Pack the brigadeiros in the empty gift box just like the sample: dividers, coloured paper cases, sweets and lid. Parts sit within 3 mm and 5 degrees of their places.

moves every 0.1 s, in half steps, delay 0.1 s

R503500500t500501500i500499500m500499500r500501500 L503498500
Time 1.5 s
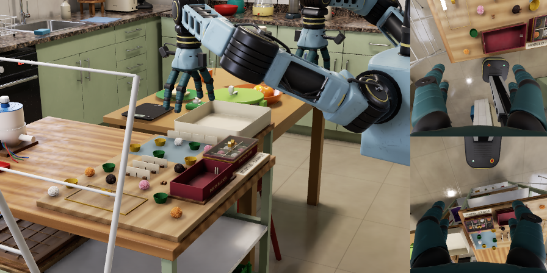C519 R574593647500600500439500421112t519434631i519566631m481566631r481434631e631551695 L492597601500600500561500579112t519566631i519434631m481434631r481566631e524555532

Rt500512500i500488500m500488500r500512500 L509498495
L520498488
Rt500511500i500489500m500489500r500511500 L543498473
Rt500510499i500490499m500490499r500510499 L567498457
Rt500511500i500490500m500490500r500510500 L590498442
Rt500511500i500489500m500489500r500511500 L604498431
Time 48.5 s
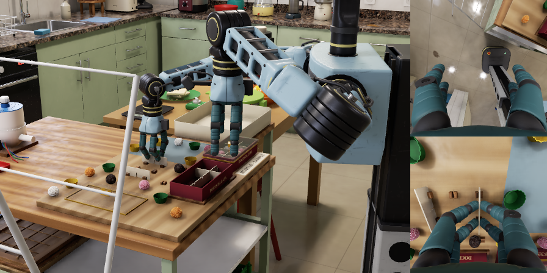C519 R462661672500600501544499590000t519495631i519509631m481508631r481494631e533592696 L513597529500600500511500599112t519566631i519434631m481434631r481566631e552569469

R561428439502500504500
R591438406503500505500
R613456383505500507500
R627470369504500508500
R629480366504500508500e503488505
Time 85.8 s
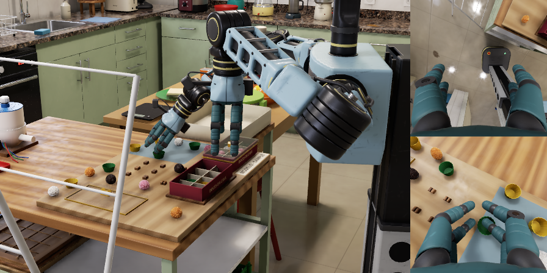C519 R461659685437577496493500600011t518486631i519514631m481514631r481486631e560586715 L513597529500600500511500599112t519566631i519434631m481434631r481566631e552569469

R504514498
hold
hold
hold
Rt500505500i500495500m500496500r500505500
hold
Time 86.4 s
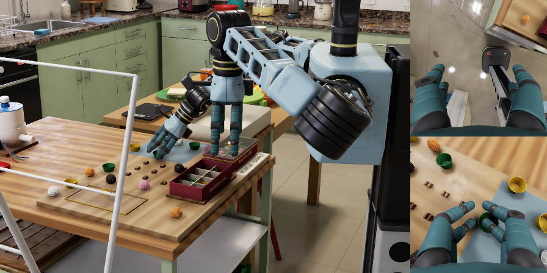C519 R462663685437578496493500600011t518486631i519514631m481514631r481486631e560586715 L513597529500600500511500599112t519566631i519434631m481434631r481566631e552569469

Rt500505500m500496500r500505500
Rt500505500i500495500m500496500r500505500
Rt500505500i500495500m500496500r500505500
Ri500495500m500496500r500505500
Rt500501499i500498499m500499499r500502499
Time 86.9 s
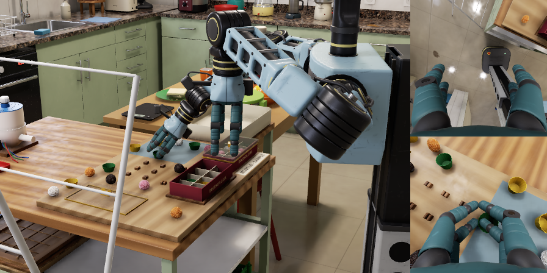C519 R462663685437578496493500600000t518493631i519508631m481509631r481492631e560586715 L513597529500600500511500599112t519566631i519434631m481434631r481566631e552569469

Rt500502498i500497498m500497498r500503498
R502498501
R502484501t500502499m500497499
R505468497500504500500
R530450476494526501500
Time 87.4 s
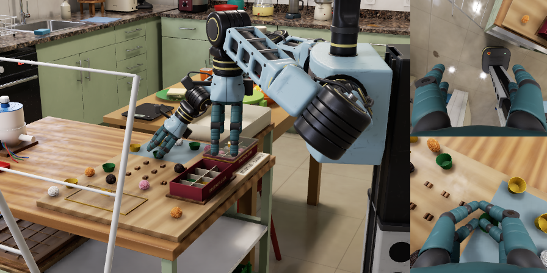C519 R462662685437578496493500600000t518494631i519507631m481509631r481493631e560586715 L513597529500600500511500599112t519566631i519434631m481434631r481566631e552569469

R558438449487552503500
R587432424482582506500
R608432405480602512500
R619436394479616516500e428496471
R625442390481622520500
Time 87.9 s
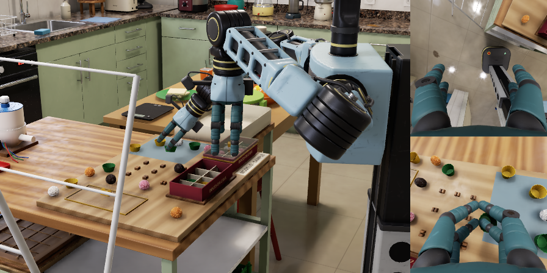C519 R473652675438577513529507595000t518494631i519507631m481509631r481494631e562586716 L513597529500600500511500599112t519566631i519434631m481434631r481566631e552569469

R623458392484622523500
R617478400488614524500e345510395
R591502422492588519500e373510400
R559518450497558513500e410498418
R533520476
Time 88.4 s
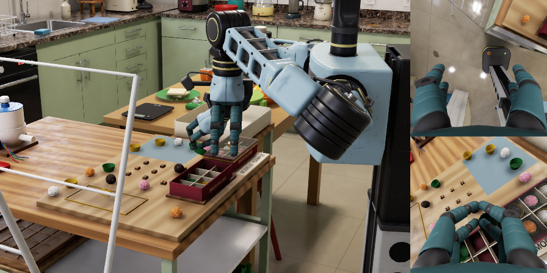C519 R496645656451573548584525547000t518494631i519507631m481509631r481494631e539587702 L512597529500600500511500599112t519566631i519434631m481434631r481566631e552569469

R518514491500514503500
hold
hold
hold
hold
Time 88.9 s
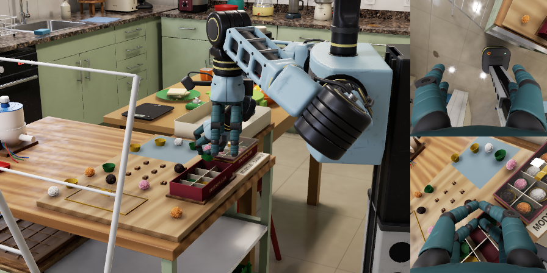C519 R500648653456572554589528536000t518494631i519507631m481509631r481494631e532586696 L513597529500600500511500599112t519566631i519434631m481434631r481566631e552569469

hold
R502500501
hold
hold
hold
hold
R503500503
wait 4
R500506500
R498516499e492496491
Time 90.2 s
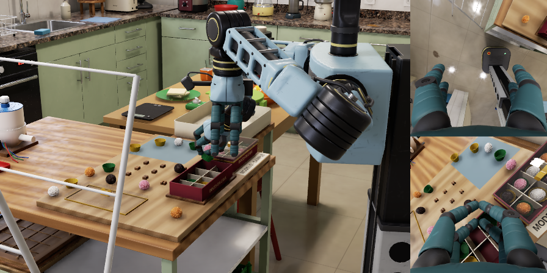C519 R500648653456572554589528536000t518494631i519507631m481509631r481494631e533586696 L513597529500600500511500599112t519566631i519434631m481434631r481566631e552569469

R498530499e487492484
R500542500e487500484
R502542501e490506487
R503540503
R505530504500500500500
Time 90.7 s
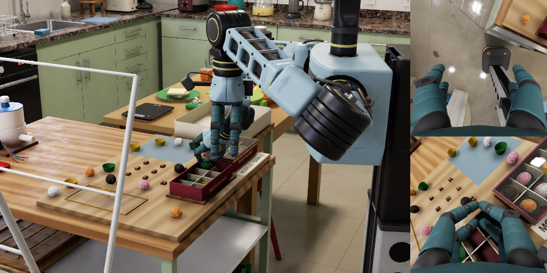C519 R499654653456572554589528536000t518494631i519507631m481509631r481494631e531586694 L512597528500600500511500599112t519566631i519434631m481434631r481566631e552569469

R508524506
R506514505
hold
hold
hold
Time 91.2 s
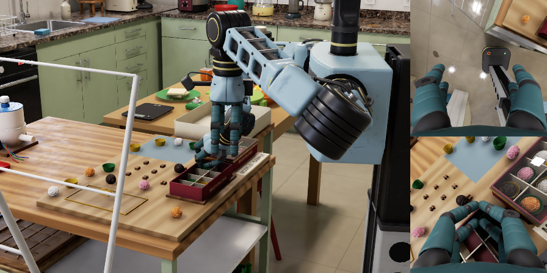C519 R500658654456572554589527536000t518494631i519507631m481508631r481493631e530588693 L513597528500600500511500599112t519566631i519434631m481434631r481566631e552569469

hold
Rt500500499i500499499m500499499r500501499
Rt500497500i500502500m500501500r500498500
Rt500496500i500504500m500503500r500496500
Rt500496501
Rr500497500
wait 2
